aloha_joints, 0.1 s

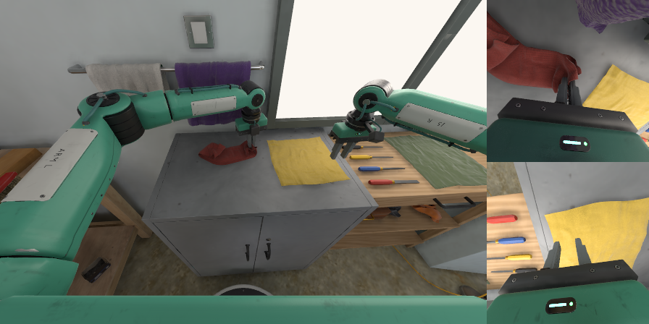R joints 101 60 -95 106 -84 92 -143, 559 -339 982, -1 1 -100, -14 99 1, 30. L joints 96 9 -97 73 95 -83 82, 668 -34 946, 6 -4 -100, 32 -95 5, 3. Torso joints 579. Base. Head 0 45. Camera 138 -2 1372, 70 0 -71, 0 -100 0
[1.677, 0.163, -1.689, 1.274, 1.664, -1.446, 1.429, 0.03, 1.754, 1.055, -1.660, 1.850, -1.459, 1.609, -2.489, 0.27, 0.579, 0.000, 0.000, 0.000, 0.000, 0.785]

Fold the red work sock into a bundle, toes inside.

[1.712, 0.265, -1.665, 1.410, 1.660, -1.399, 1.406, 0.01, 1.753, 1.055, -1.661, 1.850, -1.461, 1.608, -2.490, 0.27, 0.579, 0.000, 0.000, 0.000, 0.000, 0.784]
